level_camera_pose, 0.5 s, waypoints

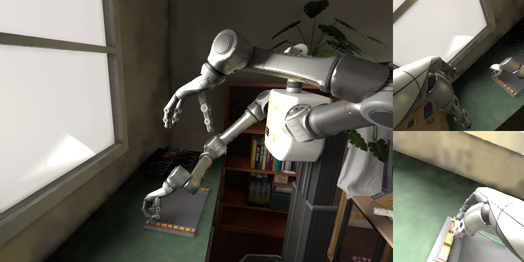R -191 678 867, -7 95 -29, -97 0 24, 0, tips 18 42 122, 19 58 123, 7 47 72, -11 45 64. L -12 170 627, 0 100 0, 93 0 -37, 104, tips 9 10 133, 25 -112 135, 6 -113 135, -11 -113 131. Base. Camera 718, 1 29 96, 100 -2 0
R452669467493595471403500524000t500500500i500500500m500500500r500500500 L497542407500600500593500463104t500500500i500500500m500500500r500500500 B500500500

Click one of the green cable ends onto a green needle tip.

R450666467t500504499i500496498m500501498r500501498
